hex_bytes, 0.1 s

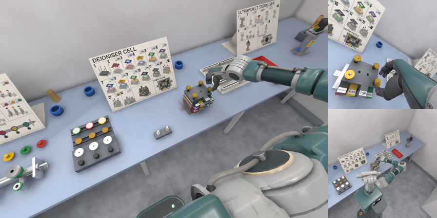R 237 557 532, 0 100 1, -20 -1 98, 35, tips 15 22 124, 23 71 125, 7 72 126, -10 40 66, -22 39 60. Base. Head -27 55. Camera 714, 0 82 57, 100 0 0

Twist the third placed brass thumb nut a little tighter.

7FF7FE8338097E67E3A2F800800800800800800800800800800800800800800800800800800800800
